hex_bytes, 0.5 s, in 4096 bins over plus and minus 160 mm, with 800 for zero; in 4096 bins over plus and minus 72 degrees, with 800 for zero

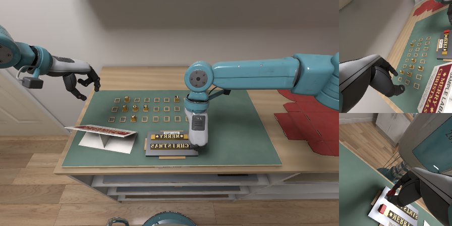R 85 435 227, 1 98 19, -5 19 -98, 8, tips 15 31 125, 16 64 125, 7 44 64. L -255 326 343, 0 100 0, -58 0 -82, 19, tips 15 -23 124, 15 -70 125, 6 -43 74. Base. Head 0 52. Camera 519, 0 78 62, 100 0 0

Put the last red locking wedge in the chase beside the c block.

7CF82A85780A7F47C2FFF800800800800800800800800800800800800800800800CD2800800800800800800800800800800800800800800
